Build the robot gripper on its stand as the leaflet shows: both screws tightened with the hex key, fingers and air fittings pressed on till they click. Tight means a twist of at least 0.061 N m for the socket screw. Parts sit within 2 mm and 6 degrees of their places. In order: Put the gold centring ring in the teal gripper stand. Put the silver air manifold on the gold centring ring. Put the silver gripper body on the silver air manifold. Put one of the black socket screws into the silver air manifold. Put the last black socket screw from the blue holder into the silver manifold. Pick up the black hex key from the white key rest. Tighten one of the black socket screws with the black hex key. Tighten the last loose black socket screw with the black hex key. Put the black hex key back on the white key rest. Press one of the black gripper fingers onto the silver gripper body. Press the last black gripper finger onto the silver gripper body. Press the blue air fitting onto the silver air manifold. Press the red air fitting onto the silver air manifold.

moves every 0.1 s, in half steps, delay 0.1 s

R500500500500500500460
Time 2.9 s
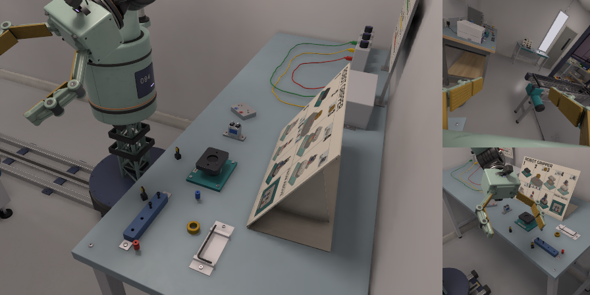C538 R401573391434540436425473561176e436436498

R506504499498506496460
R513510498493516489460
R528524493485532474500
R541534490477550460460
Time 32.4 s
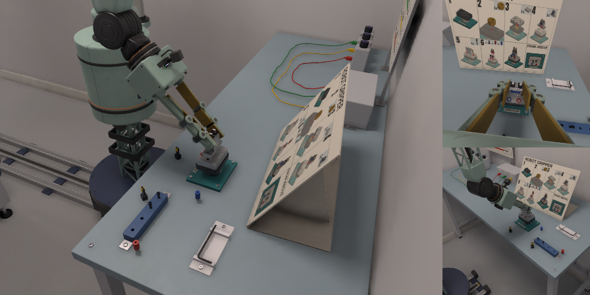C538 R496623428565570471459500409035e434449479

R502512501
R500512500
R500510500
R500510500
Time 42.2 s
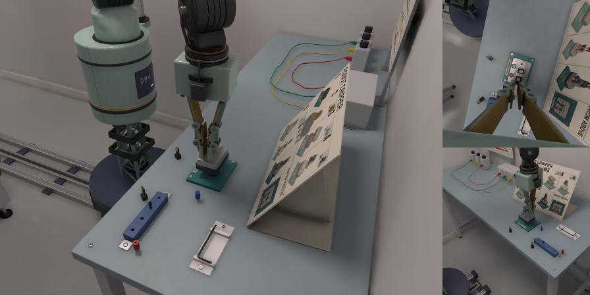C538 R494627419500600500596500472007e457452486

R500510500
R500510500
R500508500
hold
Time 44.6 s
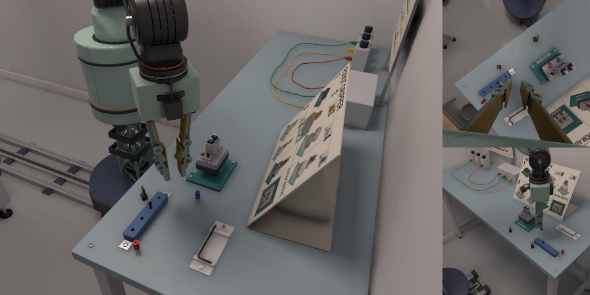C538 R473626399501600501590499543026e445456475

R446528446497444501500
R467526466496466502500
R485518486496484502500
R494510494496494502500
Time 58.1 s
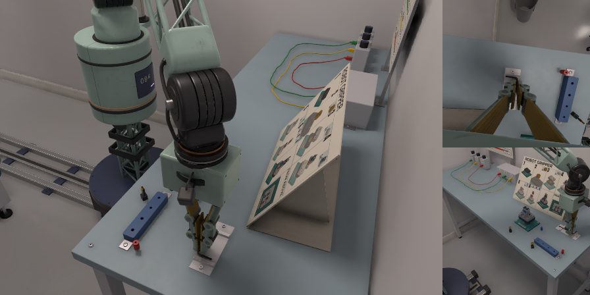C538 R493644364500600499410501544003e457490453

R483464520517558487500
R478470524527576484500
R477478526532584482500
R477480526537584483500
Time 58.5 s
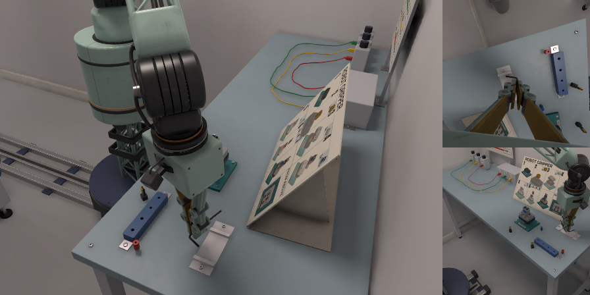C538 R489637368510599508439500579003e450485453

R476482528541584483500
R474486526544582485500
R476488528547580484500
R477488526549580485500
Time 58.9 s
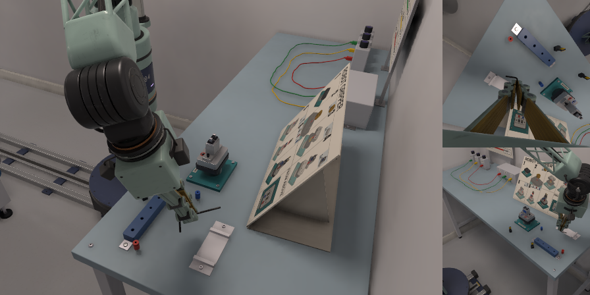C538 R484633374529593522494479598003e438485449

R475490525553578486500
R474492526558574486500
R476492528561572486500
R477492526563570485500
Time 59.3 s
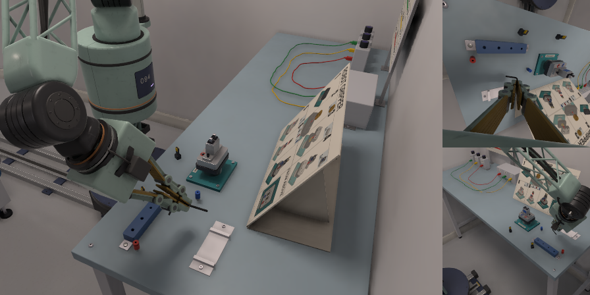C538 R480631380552580531541445573003e424488445

R477492526567566487500
R475494525569564486500
R475494525572560486500
R475494525573558484500
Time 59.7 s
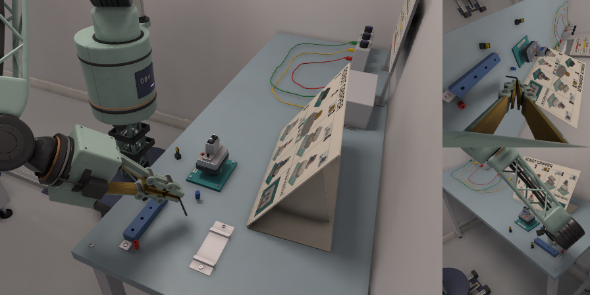C538 R475629385574559532558420514003e411493440

R476496523576554483500
R475498525577552482500
R476498523578550480500
R475498525581546479500
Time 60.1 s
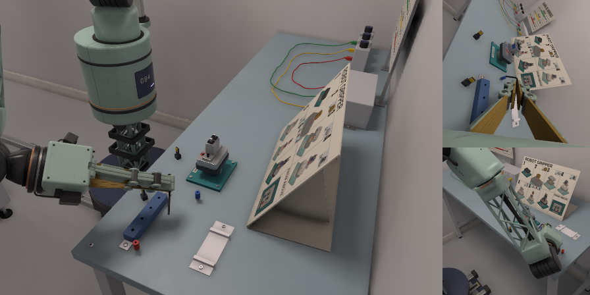C538 R470628391591535524542425450003e398500437

R475498522582542478500
R475500522582540478500
R476504523578536476500
R477508521573532477500
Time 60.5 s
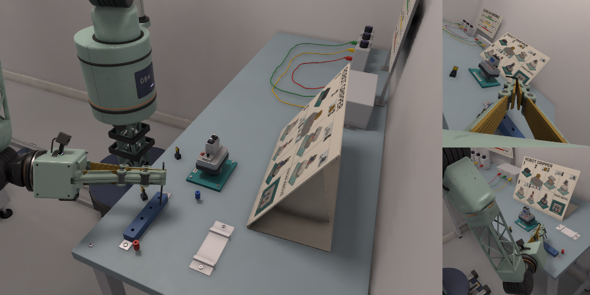C538 R465628395599511506510464407003e387508434

R482510515554522481500
R488510509533512488500
R495508504516504493500
R497504501507502497500
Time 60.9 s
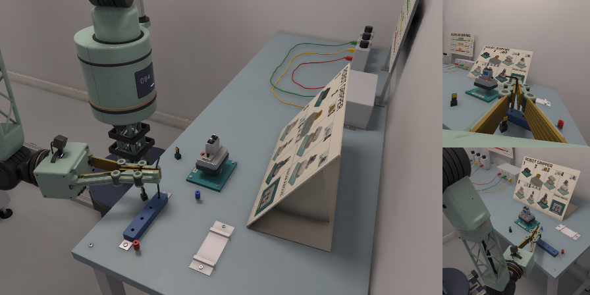C538 R462630398600499492492498400003e382515432

hold
hold
hold
hold
hold
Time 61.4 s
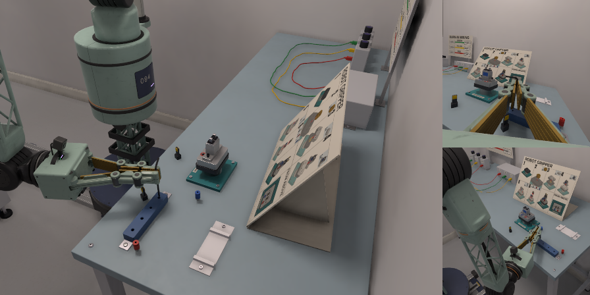C538 R462630398600498492492499400003e381517431

R499506502
R496512502
R497510501
R498506499
R503504499
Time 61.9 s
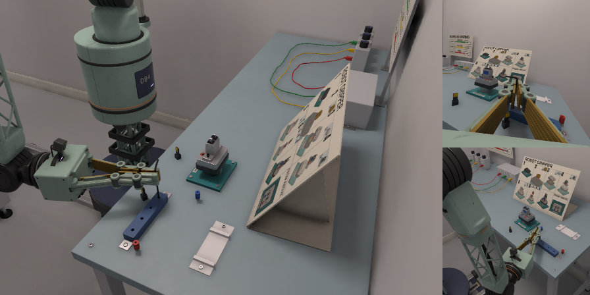C538 R461632399600498492492499400003e381518431

hold
R500504500
R500504500
R500504500
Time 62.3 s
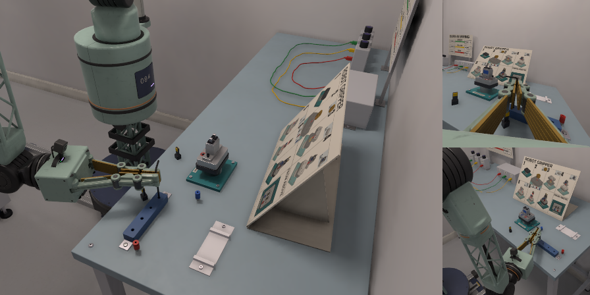C538 R461632399600498492492499400003e381519431

hold
hold
R500504500
R500506500
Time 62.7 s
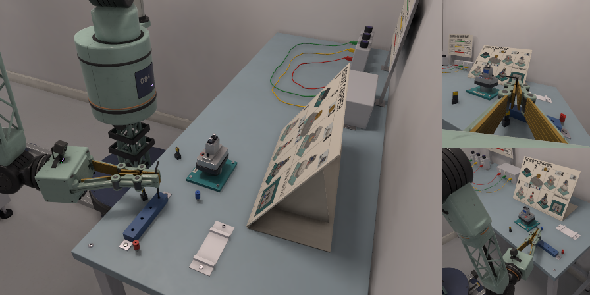C538 R461633399600498492492499400003e381519430

R500512500
R500516500
R500514500
R500508500500500500528
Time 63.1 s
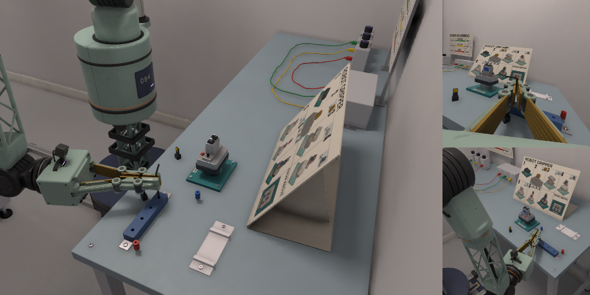C538 R461636399600498492492499400003e381522430

R500504500
hold
hold
hold
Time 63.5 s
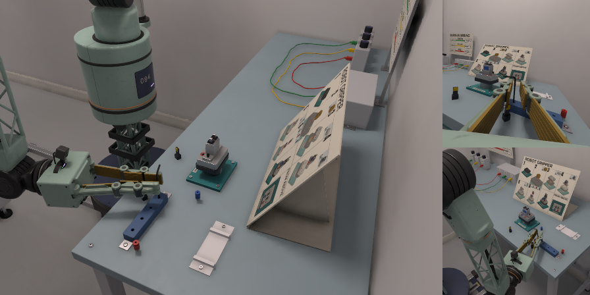C538 R461637399600498492492499400029e381523429

hold
R497500501
R483500501
R468498502
R461486502491496504500
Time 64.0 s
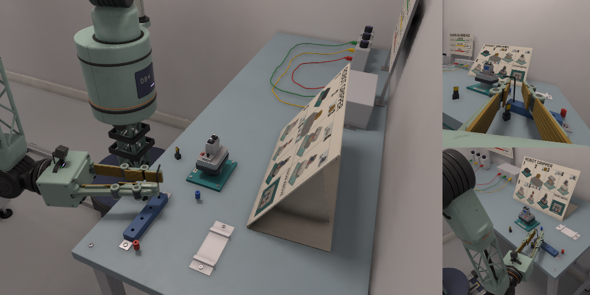C538 R460637399600498492492499400034e379523429

R465474504476492509492
R477466502452482517500
R493468503431474524500
R504472500419466528500
